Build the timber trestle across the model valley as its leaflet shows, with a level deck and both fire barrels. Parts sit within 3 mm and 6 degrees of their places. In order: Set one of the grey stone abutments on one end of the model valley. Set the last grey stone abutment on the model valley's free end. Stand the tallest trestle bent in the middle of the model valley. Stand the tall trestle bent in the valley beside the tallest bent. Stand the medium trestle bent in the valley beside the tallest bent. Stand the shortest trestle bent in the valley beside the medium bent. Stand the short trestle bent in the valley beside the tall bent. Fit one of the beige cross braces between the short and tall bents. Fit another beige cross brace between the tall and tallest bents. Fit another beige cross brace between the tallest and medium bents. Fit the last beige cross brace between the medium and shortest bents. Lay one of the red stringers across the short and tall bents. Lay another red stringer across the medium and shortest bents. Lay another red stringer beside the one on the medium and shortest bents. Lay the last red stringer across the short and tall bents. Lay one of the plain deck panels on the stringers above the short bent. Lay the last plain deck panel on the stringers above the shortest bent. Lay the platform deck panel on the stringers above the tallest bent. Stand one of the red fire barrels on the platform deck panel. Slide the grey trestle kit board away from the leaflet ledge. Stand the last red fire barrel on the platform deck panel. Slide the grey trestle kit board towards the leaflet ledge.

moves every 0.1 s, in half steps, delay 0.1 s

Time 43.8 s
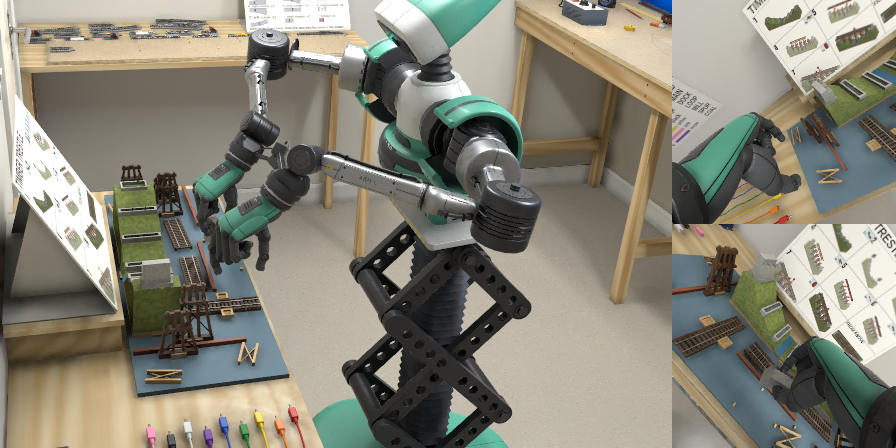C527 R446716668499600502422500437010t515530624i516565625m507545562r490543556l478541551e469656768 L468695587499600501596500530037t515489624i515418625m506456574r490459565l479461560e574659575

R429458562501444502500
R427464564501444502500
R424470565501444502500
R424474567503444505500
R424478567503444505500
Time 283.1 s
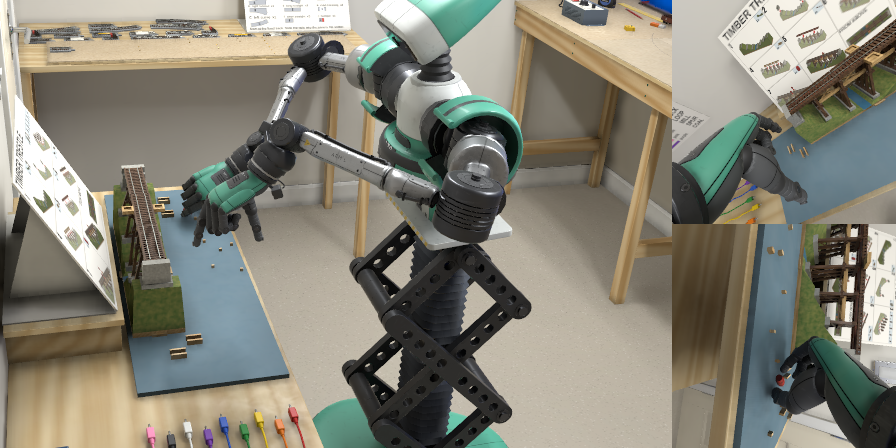C527 R428740727437571531454499411012t514528624i515566626m506544574r490540566l479539559e492671809 L461695611500600500596500530067t516509624i515397624m506457574r490460566l478461560e558656576

Rt501504500i500496500
hold
Ri501494500
Rt501504500i501494500
Rt501504500i501493499
Ri501492499
Rt500504500i501492499
Ri501494500
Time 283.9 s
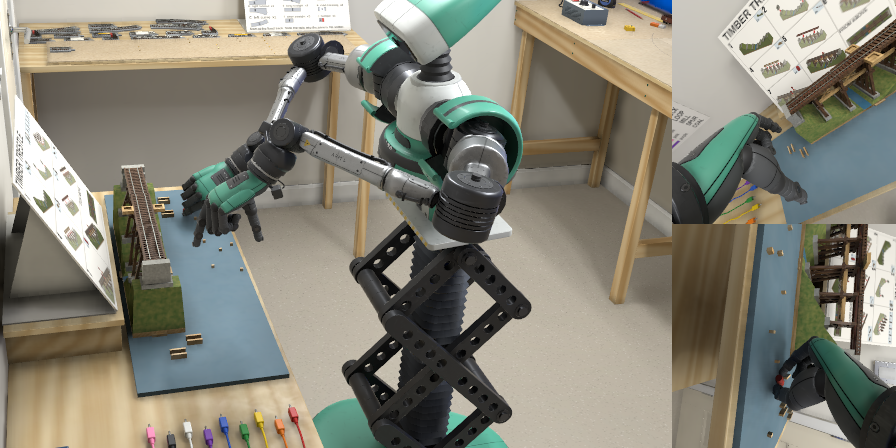C527 R427740727437571531454499411005t515532624i515561626m506544574r490540566l479539559e492671809 L461695611500600500596500530067t516509624i515397624m506457574r490460566l478461560e558656576

Rt500504500i501493499
Rt501500500i501496499
Rt501505498i502492497m500500499r500500499
Rt501509497i502488496m500500497r500500497l500500497
Rt501511496i502486495l501500497
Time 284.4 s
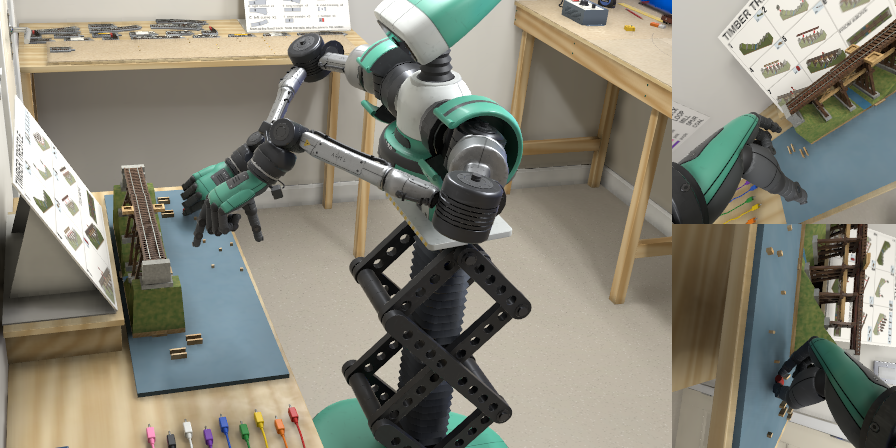C527 R427740727437571531454499411002t515534624i516559626m506544573r490540565l479539559e492671809 L461695611500600500596500530067t516509624i515397624m506457574r490460566l478461560e558656576

R501504502t501510497m500500497r500500497
Rm500500497r500500497l501501498
Rm500500497l500500498
Rm500500497r500500497l500500498
Rm500500497r500500497l500500498
